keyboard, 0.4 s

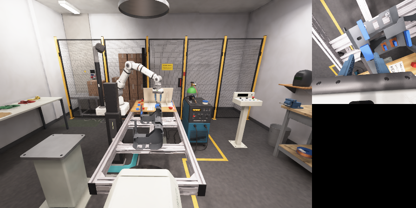R 22 377 1378, 1 100 -1, -92 1 38, 47. Base. Camera 638, 0 30 96, 100 0 0

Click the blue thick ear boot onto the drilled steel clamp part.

> d3 r1 w4 e1
